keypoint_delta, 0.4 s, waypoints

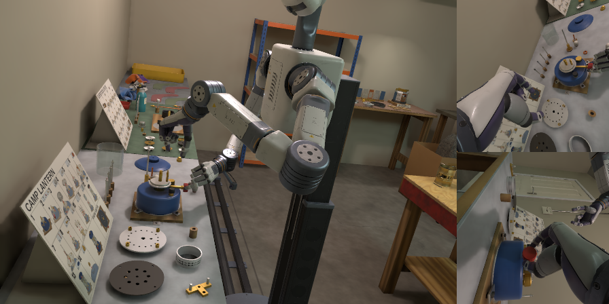R -59 622 1327, -84 46 -29, 13 -34 -93, 16, tips 17 24 124, 16 65 125, 6 45 62, -10 43 56, -22 42 51. L -96 406 1107, 0 100 0, 80 0 -60, 28, tips 15 -17 125, 15 -76 125, 6 -44 74, -10 -40 66, -22 -39 60. Base. Camera 1538, 5 33 94, 99 -15 0

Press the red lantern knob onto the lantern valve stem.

R503500501499504510502495487t500493500i501511500m500498507r500499503l500499503 L501500501503499496496499502t500500500i500500500m500500500r500500500l500500500 B500500500
